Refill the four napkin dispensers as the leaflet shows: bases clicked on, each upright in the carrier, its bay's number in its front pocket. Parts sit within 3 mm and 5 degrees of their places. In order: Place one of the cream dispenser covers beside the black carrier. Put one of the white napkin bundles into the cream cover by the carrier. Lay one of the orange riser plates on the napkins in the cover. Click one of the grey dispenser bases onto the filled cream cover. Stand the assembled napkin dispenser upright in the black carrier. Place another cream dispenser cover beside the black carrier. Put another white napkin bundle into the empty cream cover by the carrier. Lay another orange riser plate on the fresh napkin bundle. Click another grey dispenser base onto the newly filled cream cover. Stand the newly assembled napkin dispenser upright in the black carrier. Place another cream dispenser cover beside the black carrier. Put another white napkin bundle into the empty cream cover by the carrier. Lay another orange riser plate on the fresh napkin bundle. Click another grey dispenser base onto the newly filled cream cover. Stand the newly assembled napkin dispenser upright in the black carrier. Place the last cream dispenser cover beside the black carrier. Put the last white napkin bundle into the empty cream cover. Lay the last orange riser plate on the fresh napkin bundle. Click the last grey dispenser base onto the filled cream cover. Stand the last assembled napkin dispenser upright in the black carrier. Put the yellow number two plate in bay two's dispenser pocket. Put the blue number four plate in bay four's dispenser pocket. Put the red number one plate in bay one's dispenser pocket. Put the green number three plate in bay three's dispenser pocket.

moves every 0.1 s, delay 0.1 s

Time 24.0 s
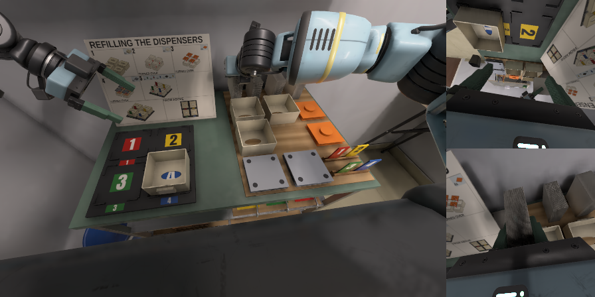C555 R514572381487563576599508510038e588527306 L440565334566575507497494600110e370543261 E492555

R463496441496500528500e514513497 L552494510497497497500e520495524
R460495442495500530500e508521500 L551493510497497497500e522495524
R460495445495500531500e502526502 L547494509498497498500
R462494450496500529500e499527503 L541495507498498498500
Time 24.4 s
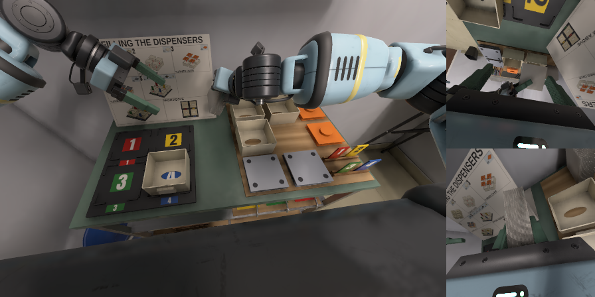C555 R498570356463556574588547508038e594532304 L462562338569572507492498600110e379542272 E492555

R471495461498499522500e495523503 L530497505499498498500
R481496475499499515500e495516502 L518497504
R490499487499500508500 L508499502
L503498501500500500500
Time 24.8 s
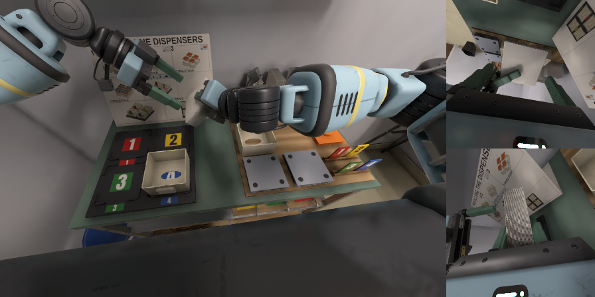C555 R487568342447545572570571507038e593540306 L474561339570571507490500599110e386540278 E492555

hold
hold
hold
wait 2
L507509501
